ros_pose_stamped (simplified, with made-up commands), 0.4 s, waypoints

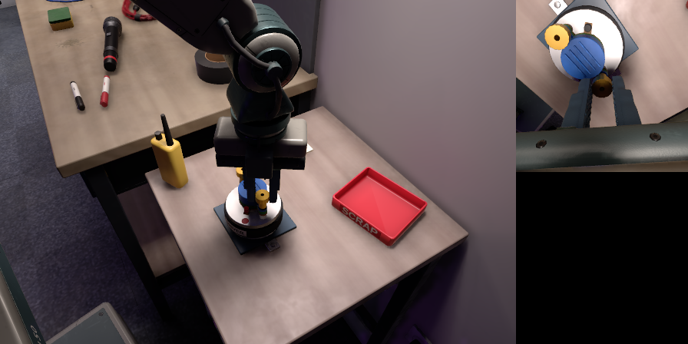R 507 -132 102, 0 0 -100, 70 -71 0, 20. Base. Camera 281 -396 511, 44 53 -73, 75 -66 -2
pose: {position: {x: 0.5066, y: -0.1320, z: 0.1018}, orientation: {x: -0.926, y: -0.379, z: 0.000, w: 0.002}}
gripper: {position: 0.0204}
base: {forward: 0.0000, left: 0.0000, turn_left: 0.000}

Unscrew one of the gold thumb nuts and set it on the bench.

pose: {position: {x: 0.5069, y: -0.1320, z: 0.1015}, orientation: {x: -0.668, y: -0.744, z: 0.001, w: 0.001}}
gripper: {position: 0.0000}
